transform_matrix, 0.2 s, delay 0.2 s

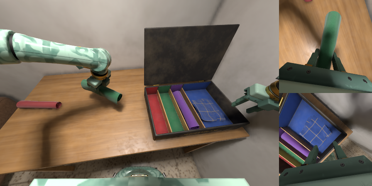R 386 -462 168, 17 0 -99, -50 -86 -8, 49. L 517 217 150, 15 33 -93, 90 -43 0, 41. Base. Head 0 50. Camera 167 -1 529, 64 0 -77, 0 -100 0
right matrix: 0.850 -0.499 0.169 0.386 -0.506 -0.863 -0.004 -0.462 0.148 -0.082 -0.986 0.168; gripper: 0.049
left matrix: 0.398 0.904 0.154 0.517 0.843 -0.427 0.327 0.217 0.361 -0.001 -0.932 0.150; gripper: 0.041
base: 0.000 0.000 0.000
head: -0.001 0.872

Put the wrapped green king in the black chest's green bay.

right matrix: 0.850 -0.499 0.168 0.386 -0.506 -0.863 -0.004 -0.462 0.147 -0.082 -0.986 0.168
left matrix: 0.398 0.904 0.153 0.518 0.843 -0.427 0.327 0.217 0.361 -0.001 -0.933 0.150; gripper: 0.039
base: -0.003 0.000 -0.023
head: -0.004 0.872
